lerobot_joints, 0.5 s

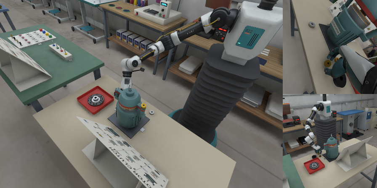R joints 8 50 66 82 -59 -60, 405 -538 24, 0 0 -100, 86 51 0, 34, tips 15 22 124, 24 71 125, 7 72 125, -10 41 66, -21 40 59. Torso joints 374. Base. Camera 1012 -171 770, -64 -28 -71, -48 87 8
{"j1.pos": 7.6, "j2.pos": 50.3, "j3.pos": 66.4, "j4.pos": 82.0, "j5.pos": -58.8, "j6.pos": -59.9, "grip.pos": 36, "thumb_x.pos": 14.5, "thumb_y.pos": 22.0, "thumb_z.pos": 124.1, "index_x.pos": 24.1, "index_y.pos": 71.1, "index_z.pos": 125.0, "middle_x.pos": 6.5, "middle_y.pos": 71.6, "middle_z.pos": 125.2, "ring_x.pos": -9.8, "ring_y.pos": 40.7, "ring_z.pos": 66.0, "little_x.pos": -21.4, "little_y.pos": 39.6, "little_z.pos": 59.1, "t1.pos": 374.2, "forward.pos": 0.0, "left.pos": 0.0, "turn_left.pos": 0.0}

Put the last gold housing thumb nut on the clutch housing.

{"j1.pos": 8.4, "j2.pos": 49.3, "j3.pos": 64.9, "j4.pos": 81.5, "j5.pos": -58.7, "j6.pos": -61.2, "grip.pos": 30, "thumb_x.pos": 15.5, "thumb_y.pos": 23.0, "thumb_z.pos": 124.1, "index_x.pos": 24.1, "index_y.pos": 70.1, "index_z.pos": 125.0, "middle_x.pos": 6.5, "middle_y.pos": 70.6, "middle_z.pos": 125.2, "ring_x.pos": -9.9, "ring_y.pos": 40.7, "ring_z.pos": 65.7, "little_x.pos": -21.3, "little_y.pos": 39.6, "little_z.pos": 58.7, "t1.pos": 374.3, "forward.pos": 0.0, "left.pos": 0.0, "turn_left.pos": 0.0}
